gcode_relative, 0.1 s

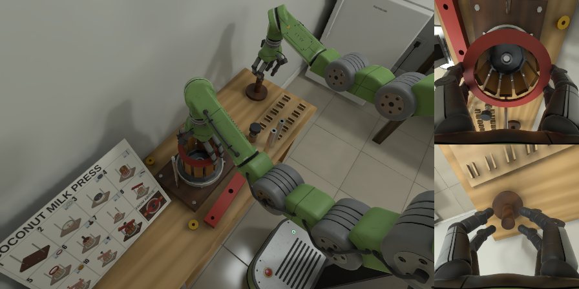R 642 -369 136, 0 0 -100, 31 95 0, 42, tips 18 -29 147, 18 29 146, -18 29 146, -18 -29 147. L 602 103 164, 0 0 -100, 100 1 0, 126, tips 18 77 144, 18 -75 145, -18 -75 145, -18 75 145. Base. Camera 291 466 928, 30 -45 -84, -78 -62 5

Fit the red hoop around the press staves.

T1 G91 G1 X0.0 Y0.0 Z0.0 A0.0 B0.0 C0.0 S42.0
T2 G91 G1 X-0.4 Y-0.2 Z-2.6 A0.0 B0.0 C0.0 S121.0
